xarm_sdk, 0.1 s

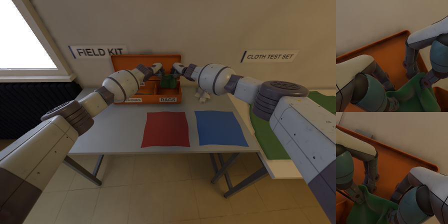R 1071 -37 972, 44 30 -84, 84 18 51, 0, tips 22 50 151, 30 70 154, 6 70 153. L 1068 46 972, 44 -29 -85, -85 17 -50, 0, tips 22 -49 154, 30 -69 155, 6 -66 155. Base. Head 0 45. Camera 196 0 1447, 71 0 -71, 0 -100 0
right.set_servo_cartesian([1070.7, -37.3, 972.0, 148.9, -10.0, 108.4])
right.set_gripper_position(0)
right.move_thumb(22.0, 50.4, 151.0)
right.move_index(29.7, 70.4, 153.7)
right.move_middle(6.3, 69.6, 152.8)
left.set_servo_cartesian([1067.7, 46.1, 971.9, -149.3, -10.1, -107.1])
left.set_gripper_position(0)
left.move_thumb(22.0, -48.7, 153.6)
left.move_index(30.2, -68.9, 155.3)
left.move_middle(5.5, -66.1, 154.6)
base.move(0.0, 0.0, 0.0)
head.move(0.1, 45.1)

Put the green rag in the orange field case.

right.set_servo_cartesian([1072.8, -37.3, 966.0, 148.4, -9.9, 108.5])
right.move_thumb(23.9, 65.9, 144.9)
right.move_index(29.0, 57.7, 148.6)
right.move_middle(6.5, 65.5, 150.9)
left.set_servo_cartesian([1069.8, 46.1, 965.9, -149.0, -10.0, -107.1])
left.move_thumb(22.8, -59.9, 150.2)
left.move_index(29.5, -59.5, 152.0)
left.move_middle(5.9, -62.8, 153.2)
base.move(0.0, 0.2, 0.0)
